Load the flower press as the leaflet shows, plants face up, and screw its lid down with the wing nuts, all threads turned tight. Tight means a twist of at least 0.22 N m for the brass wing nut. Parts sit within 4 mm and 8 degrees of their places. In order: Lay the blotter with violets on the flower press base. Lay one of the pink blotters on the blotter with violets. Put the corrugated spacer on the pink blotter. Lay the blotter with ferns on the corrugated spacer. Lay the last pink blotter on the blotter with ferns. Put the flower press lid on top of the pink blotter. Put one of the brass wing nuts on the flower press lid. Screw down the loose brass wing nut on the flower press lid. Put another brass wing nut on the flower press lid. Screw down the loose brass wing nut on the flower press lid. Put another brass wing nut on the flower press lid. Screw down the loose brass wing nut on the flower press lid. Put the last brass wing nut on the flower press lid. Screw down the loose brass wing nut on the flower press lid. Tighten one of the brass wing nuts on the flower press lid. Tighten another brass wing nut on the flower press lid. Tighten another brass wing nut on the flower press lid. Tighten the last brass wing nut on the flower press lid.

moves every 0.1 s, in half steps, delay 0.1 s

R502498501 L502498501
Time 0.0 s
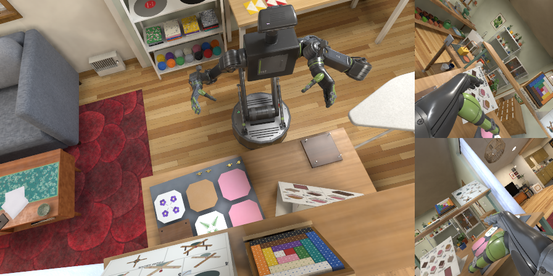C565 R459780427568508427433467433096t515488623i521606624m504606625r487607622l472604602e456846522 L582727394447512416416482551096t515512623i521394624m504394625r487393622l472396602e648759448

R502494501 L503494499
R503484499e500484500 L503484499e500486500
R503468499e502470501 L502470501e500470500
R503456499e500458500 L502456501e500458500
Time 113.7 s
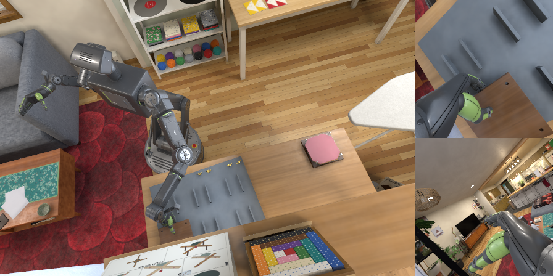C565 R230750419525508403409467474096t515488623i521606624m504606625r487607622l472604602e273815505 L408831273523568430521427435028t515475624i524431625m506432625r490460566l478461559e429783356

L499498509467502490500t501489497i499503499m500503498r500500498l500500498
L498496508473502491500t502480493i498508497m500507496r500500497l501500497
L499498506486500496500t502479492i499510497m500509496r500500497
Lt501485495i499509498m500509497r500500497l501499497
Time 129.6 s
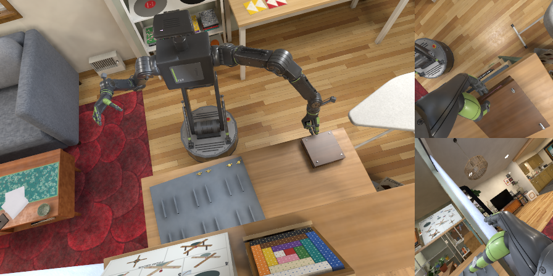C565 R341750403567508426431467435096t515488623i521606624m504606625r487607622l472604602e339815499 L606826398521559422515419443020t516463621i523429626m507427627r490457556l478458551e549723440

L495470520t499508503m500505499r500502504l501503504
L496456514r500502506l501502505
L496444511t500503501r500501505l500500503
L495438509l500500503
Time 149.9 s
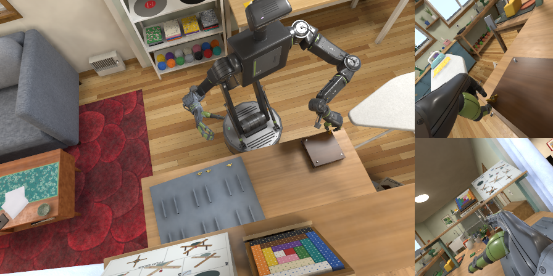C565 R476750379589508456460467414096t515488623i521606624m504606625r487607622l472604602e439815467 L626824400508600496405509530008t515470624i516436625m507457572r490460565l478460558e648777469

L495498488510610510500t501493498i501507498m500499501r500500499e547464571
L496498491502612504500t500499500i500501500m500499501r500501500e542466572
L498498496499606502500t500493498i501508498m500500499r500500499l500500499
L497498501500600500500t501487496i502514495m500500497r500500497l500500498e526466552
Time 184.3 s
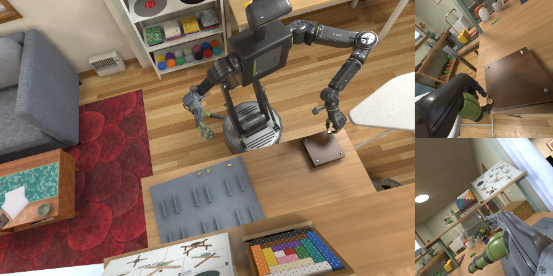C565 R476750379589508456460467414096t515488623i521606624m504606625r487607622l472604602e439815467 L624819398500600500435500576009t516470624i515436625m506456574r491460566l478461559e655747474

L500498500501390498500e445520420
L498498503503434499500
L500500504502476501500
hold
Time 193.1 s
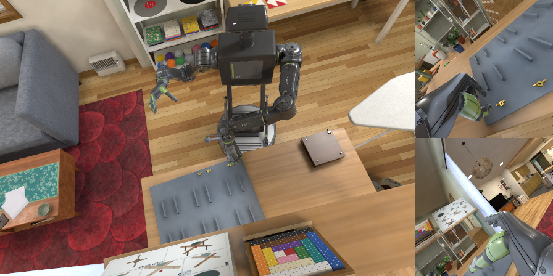C565 R411750415555508417422468446096t515488623i521606624m504606625r487607622l472604602e424815509 L486817360500600500471500596010t515471624i515435625m507456574r491460566l478461559e555747396

hold
hold
hold
hold
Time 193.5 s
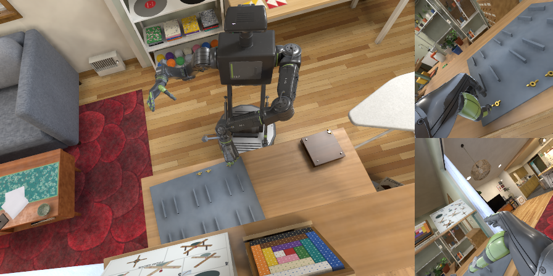C565 R410750416554508416422467447096t515488623i521606624m504606625r487607622l472604602e424815511 L484817360500600500472500596010t515471624i515435625m507456574r491460566l478461559e552747394

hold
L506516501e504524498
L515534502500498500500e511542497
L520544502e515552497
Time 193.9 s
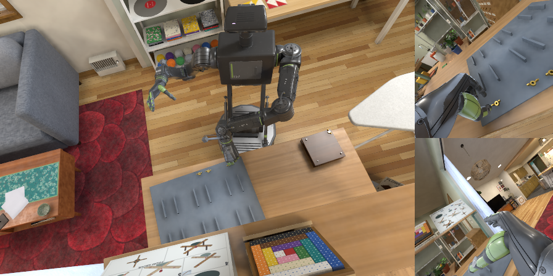C565 R409750416554508416422468447096t515488623i521606624m504606625r487607622l472604602e424815511 L485820360501600500472500596010t515471624i515435625m507456574r491460566l478461559e552749394

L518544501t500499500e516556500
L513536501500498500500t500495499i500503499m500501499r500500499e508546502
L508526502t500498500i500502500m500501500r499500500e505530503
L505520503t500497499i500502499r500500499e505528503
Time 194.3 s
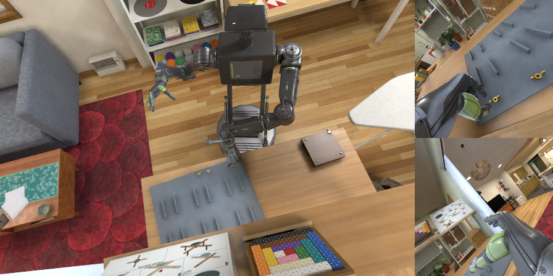C565 R410750416554508416422467447096t515488623i521606624m504606625r487607622l472604602e425815511 L488829360500600501471500596007t515468624i515437625m507456574r490460566l478461559e555760394

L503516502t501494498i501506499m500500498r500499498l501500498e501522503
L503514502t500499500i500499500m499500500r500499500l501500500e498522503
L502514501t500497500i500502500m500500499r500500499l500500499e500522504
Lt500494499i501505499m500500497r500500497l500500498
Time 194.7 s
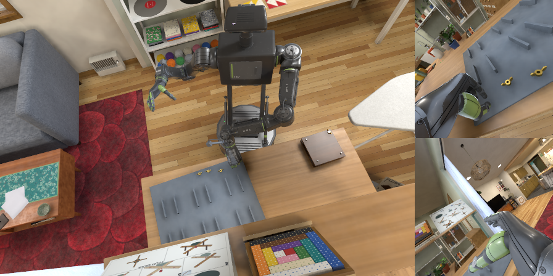C565 R410750416554508416422468447096t515488623i521606624m504606625r487607622l472604602e424815511 L488833360500600500471500596002t516465623i516439624m506457573r490459565l479461559e556765395

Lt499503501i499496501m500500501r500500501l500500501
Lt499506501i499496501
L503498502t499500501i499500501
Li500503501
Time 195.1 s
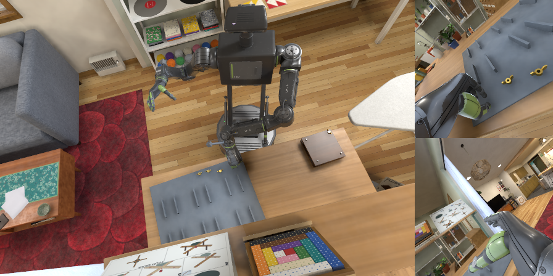C565 R410750416554508416422467447096t515488623i521606624m504606625r487607622l472604602e424815511 L488833360500600500471500596005t515467624i515438625m506457574r490460566l479461559e556767395

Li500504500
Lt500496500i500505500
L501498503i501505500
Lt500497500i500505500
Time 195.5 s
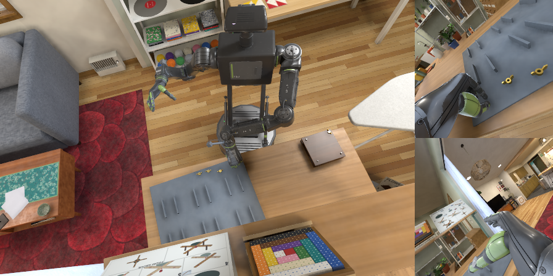C565 R410750416554508416422467447096t515488623i521606624m504606625r487607622l472604602e424815511 L488833360500600500471500596000t515461624i516443626m506457574r490460566l479461560e556767395

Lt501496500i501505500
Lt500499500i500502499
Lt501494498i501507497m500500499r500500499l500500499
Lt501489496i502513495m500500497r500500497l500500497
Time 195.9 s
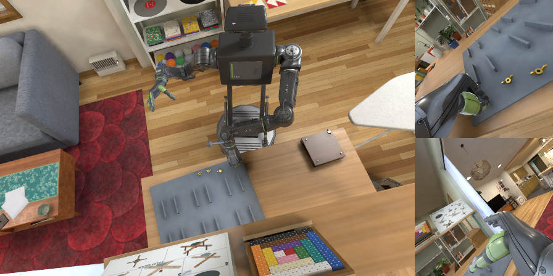C565 R410750416554508416422467447096t515488623i521606624m504606625r487607622l472604602e424815511 L488833360500600500471500596000t515460625i516448626m506457574r490460566l479461560e556767395

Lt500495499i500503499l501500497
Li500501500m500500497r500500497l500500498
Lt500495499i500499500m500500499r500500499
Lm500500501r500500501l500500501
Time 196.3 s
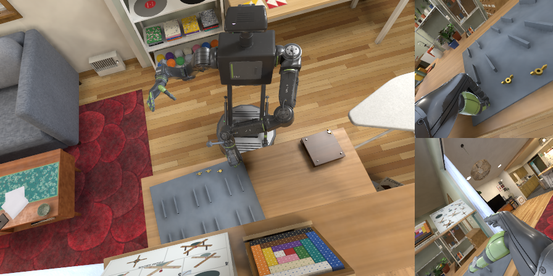C565 R410750416554508416422467447096t515488623i521606624m504606625r487607622l472604602e424815511 L488833360500600500471500596000t514460625i517449625m506457570r490460563l478461557e556767395

Lt501494498i501503499
L502494501t501497499i500499500m500500502
L502488501t501505500i499489502m500500502r500500502l500500502e502506501
L502484501t500511499i498486500m500500502e503510502
L503484502t500511499i498485500r500500502e503512502
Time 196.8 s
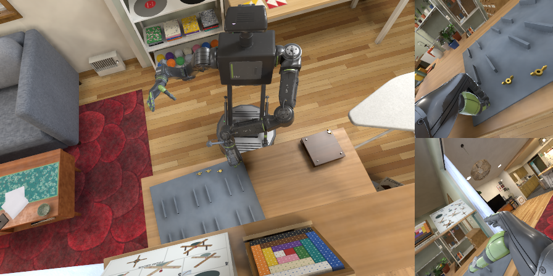C565 R410750416554508416422467447096t515488623i521606624m504606625r487607622l472604602e424815511 L488832360500600500471500596000t515461625i517448626m506457573r490460564l479461558e556767395

L503476502i499491499e503498499
L501468503t500503500
L501454503
L502446501
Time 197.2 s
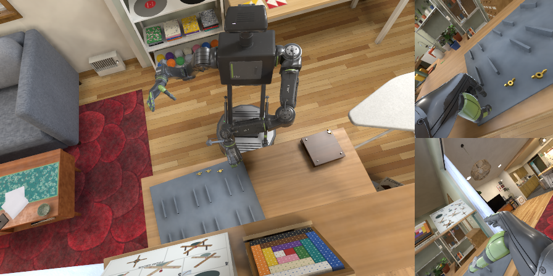C565 R410750416554508416422467447096t515488623i521606624m504606625r487607622l472604602e424815511 L488828360500600500471500596011t515472624i515435626m506457574r490460566l478461559e557767395

L502450501e503466495
L502460501e500464496
L502476501t500499500
L503490502
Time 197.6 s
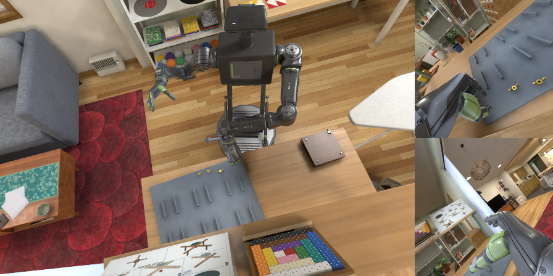C565 R410750416554508416422467447096t515488623i521606624m504606625r487607622l472604602e424815511 L488818360500600500471500596011t515472624i515434626m506457574r490460566l478461559e557761394

hold
hold
L486508492499498502500e481516505
L471518483499494502500e456534512
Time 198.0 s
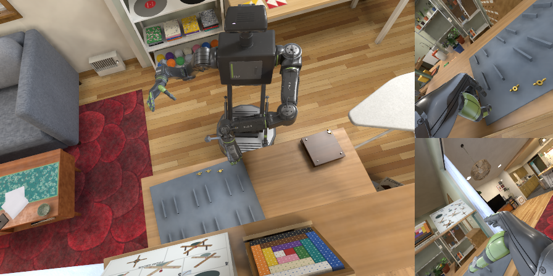C565 R410750416554508416422467447096t515488623i521606624m504606625r487607622l472604602e424815511 L488817360500600500470500596011t515471624i515434626m506457574r490460566l478461559e556761394

L458528476500492500500
L454532471498490499500
L458528476498492499500
L471524483499494502500i500502499
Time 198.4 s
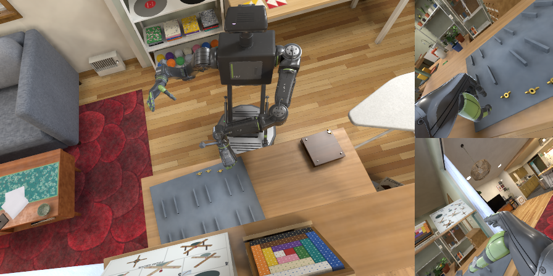C565 R409750416553508416422468447096t515488623i521606624m504606625r487607622l472604602e424815511 L478824354501600500465500594011t515471624i515434626m506457574r490460566l478461559e543766398

L485522489t501496499i501506498r500500499
L494520494t500498500i500502500r499500500
L498520499t500497500i500502500
L501520503t500495499i500505499m500500497r500500498l500500498
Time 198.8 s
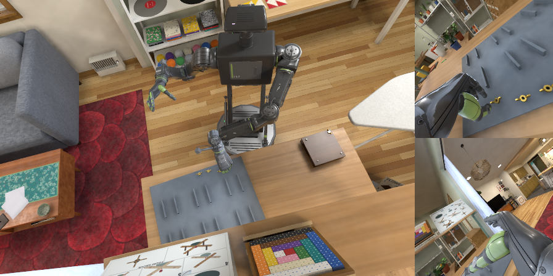C565 R410750416554508416422467447096t515488623i521606624m504606625r487607622l472604602e424815511 L475829352500600500463500593007t515469624i516438625m506457574r490460566l478461559e538769401

L501520503t500502500i500499500m500500501r501500500l501500500
L501518503t500502501m500500501r500500501
L503510502i499496501r500500501
Ll500500501
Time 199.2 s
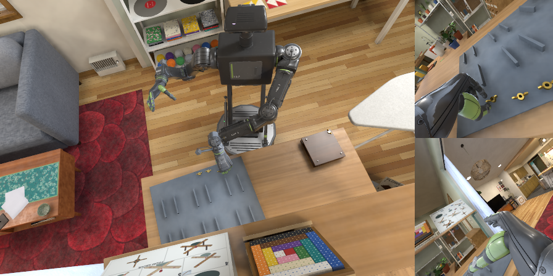C565 R410750416554508416422467447096t515488623i521606624m504606625r487607622l472604602e424815511 L475833352500600500463500593006t515468624i516438625m506457574r490460566l479461559e538771402

hold
L502498501t500494500i500504500
hold
Lt500494500i501504500
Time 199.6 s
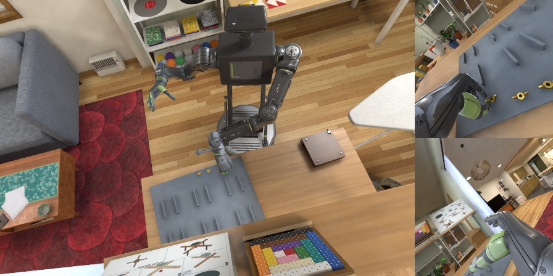C565 R410750416554508416422467447096t515488623i521606624m504606625r487607622l472604602e424815511 L475834352500600500463500593002t515465625i515440626m506457574r490460566l479461560e538771402

Lt500494500i501504500
Lt500495499i501504500
Lt500494499i500505500
Lt500496500i500505500
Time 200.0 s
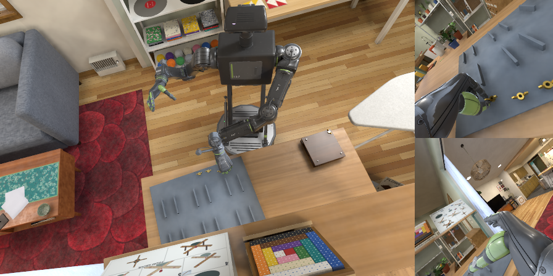C565 R410750416554508416422467447096t515488623i521606624m504606625r487607622l472604602e424815511 L475834352500600500463500593000t515460624i516443626m506457574r490460566l479461560e538771402

Lt500498499i500502499
Lt501494498i501507497m500500499r500500499l500500499
Lt501489496i502510496m500500497r500500497l500500497
Lt501489496i502511496l501500497
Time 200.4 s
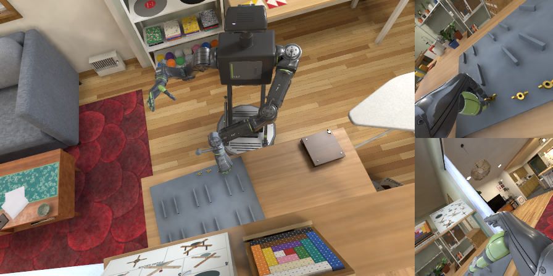C565 R410750416554508416422467447096t515488623i521606624m504606625r487607622l472604602e424815511 L475834352500600500463500593000t515459624i516445625m506457574r490460566l479461559e538771402

Lt501488496i502511496m500500497r500500497
Lm500500497r500500497l501499498
L502496504t501489496m500500497l500500498
Lm500500497r500500497l500500498
